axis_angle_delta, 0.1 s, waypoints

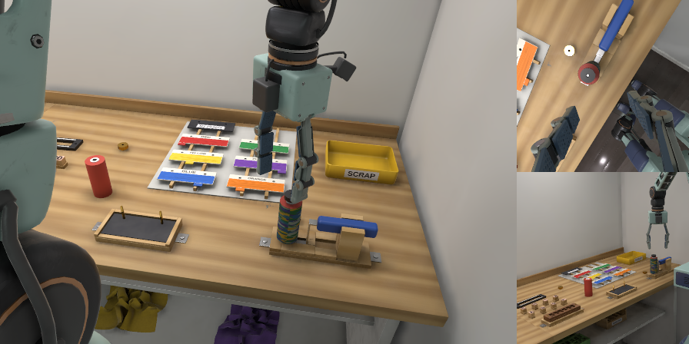R 412 -149 196, 0 0 -100, -72 -70 0, 76. Base. Camera -67 -170 541, 81 10 -58, 15 -99 4

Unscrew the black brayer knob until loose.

position: 0.3 -0.2 -0.2; rotation: 0.00 0.00 -1.00 13.6; gripper: 5.1
base: 0.0 0.0 0.0
